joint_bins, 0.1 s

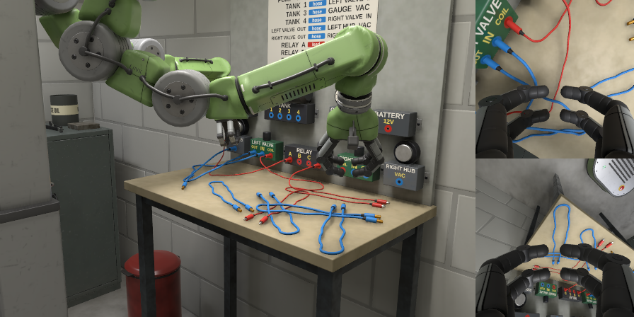R joints 49 -30 81 60 154 136 -37, 406 -417 179, 33 24 -91, -58 82 0, 13, tips 18 -15 130, 18 14 130, -18 15 130, -18 -14 130. L joints 5 31 45 12 40 -99 60, 669 203 112, 10 -15 -98, -83 -56 0, 14, tips 18 15 131, 18 -15 131, -18 -15 130, -18 15 131. Torso joints 820. Base. Camera -357 -888 395, 68 70 -21, 72 -70 0

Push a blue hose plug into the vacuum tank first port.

128 128 128 128 128 128 128 27 128 128 128 128 128 128 128 128 128 128 128 128 127 111 143 132 122 135 153 29 128 128 128 128 128 128 128 128 128 128 128 128 128 128 128 128
